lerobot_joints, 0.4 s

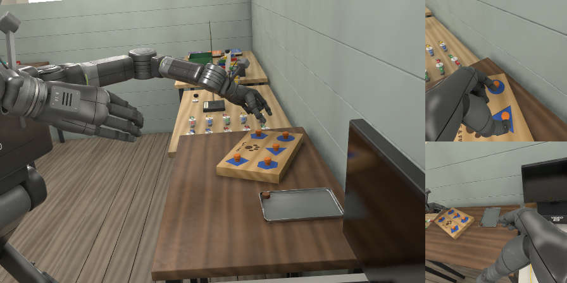R joints 73 44 -32 106 -85 77 -123, 460 -100 1174, -24 74 -63, 96 29 -2, 96, tips 15 -12 123, 21 106 124, 4 106 125, -13 107 122, -28 104 102. L joints 95 68 -96 90 40 -71 135, 593 526 973, 62 -3 -78, -3 -100 2, 39, tips 15 -9 124, 15 -84 126, 6 -43 74, -10 -40 66, -22 -39 59. Torso joints 266. Camera 878 -621 1377, -36 85 -38, 93 35 -8
{"right_j1.pos": 73.3, "right_j2.pos": 44.0, "right_j3.pos": -32.3, "right_j4.pos": 106.2, "right_j5.pos": -85.3, "right_j6.pos": 76.8, "right_j7.pos": -122.7, "right_grip.pos": 100, "right_thumb_x.pos": 14.9, "right_thumb_y.pos": -12.0, "right_thumb_z.pos": 123.1, "right_index_x.pos": 21.1, "right_index_y.pos": 105.6, "right_index_z.pos": 124.2, "right_middle_x.pos": 3.9, "right_middle_y.pos": 106.3, "right_middle_z.pos": 125.3, "right_ring_x.pos": -12.6, "right_ring_y.pos": 106.7, "right_ring_z.pos": 121.6, "right_little_x.pos": -28.1, "right_little_y.pos": 104.4, "right_little_z.pos": 102.2, "left_j1.pos": 94.6, "left_j2.pos": 68.1, "left_j3.pos": -95.8, "left_j4.pos": 89.8, "left_j5.pos": 40.4, "left_j6.pos": -71.4, "left_j7.pos": 134.5, "left_grip.pos": 41, "left_thumb_x.pos": 15.0, "left_thumb_y.pos": -9.3, "left_thumb_z.pos": 124.4, "left_index_x.pos": 14.8, "left_index_y.pos": -84.1, "left_index_z.pos": 125.8, "left_middle_x.pos": 6.4, "left_middle_y.pos": -43.4, "left_middle_z.pos": 74.4, "left_ring_x.pos": -10.1, "left_ring_y.pos": -40.0, "left_ring_z.pos": 65.8, "left_little_x.pos": -21.8, "left_little_y.pos": -39.4, "left_little_z.pos": 59.3, "t1.pos": 266.2}

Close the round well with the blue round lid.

{"right_j1.pos": 73.4, "right_j2.pos": 44.0, "right_j3.pos": -32.4, "right_j4.pos": 106.1, "right_j5.pos": -85.4, "right_j6.pos": 76.8, "right_j7.pos": -122.7, "right_grip.pos": 100, "right_thumb_x.pos": 14.9, "right_thumb_y.pos": -12.0, "right_thumb_z.pos": 123.1, "right_index_x.pos": 21.1, "right_index_y.pos": 105.6, "right_index_z.pos": 124.3, "right_middle_x.pos": 3.9, "right_middle_y.pos": 106.3, "right_middle_z.pos": 125.3, "right_ring_x.pos": -12.6, "right_ring_y.pos": 106.7, "right_ring_z.pos": 121.6, "right_little_x.pos": -28.2, "right_little_y.pos": 104.3, "right_little_z.pos": 102.2, "left_j1.pos": 96.0, "left_j2.pos": 69.5, "left_j3.pos": -92.4, "left_j4.pos": 105.2, "left_j5.pos": 39.5, "left_j6.pos": -80.2, "left_j7.pos": 138.4, "left_grip.pos": 42, "left_thumb_x.pos": 15.0, "left_thumb_y.pos": -9.4, "left_thumb_z.pos": 124.4, "left_index_x.pos": 14.8, "left_index_y.pos": -84.3, "left_index_z.pos": 125.8, "left_middle_x.pos": 6.4, "left_middle_y.pos": -43.1, "left_middle_z.pos": 74.4, "left_ring_x.pos": -10.1, "left_ring_y.pos": -40.1, "left_ring_z.pos": 65.9, "left_little_x.pos": -20.9, "left_little_y.pos": -38.8, "left_little_z.pos": 59.8, "t1.pos": 266.2}
